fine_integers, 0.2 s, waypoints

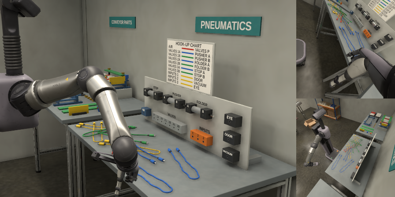R 281 -512 961, -13 16 -98, 76 65 0, 61, tips 13 -11 103, 13 89 104, 5 37 63, -9 34 56. Base. Camera -144 -1432 1488, 47 85 -23, 87 -49 1
28099,-51178,96104,-12356,-26803,-1285,6070,1270,-1059,10322,1283,8878,10389,473,3663,6270,-870,3355,5606,0,0,0

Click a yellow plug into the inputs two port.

28212,-51286,96013,-12339,-26780,-1276,6042,1251,-1032,10330,1279,8892,10416,472,3662,6260,-868,3355,5596,1858,-3134,934
